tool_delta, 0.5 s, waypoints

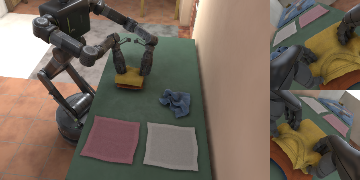R -58 1016 1294, 18 98 -8, 22 -11 -97, 50, tips 15 14 125, 21 78 126, 4 80 125, -13 81 122, -29 81 111. L 69 1015 1280, -16 99 -1, 14 3 99, 51, tips 15 -14 124, 21 -79 127, 4 -79 126, -13 -78 123, -29 -80 111. Base. Camera 1878, 1 68 73, 100 -2 0

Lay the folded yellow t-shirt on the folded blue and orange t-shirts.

R503492500500500500513t500496500i500513499m500504500r501504500l501505499 L500507500500500500508t500504500i500495499m500496500r501494499l502494498 B500500500
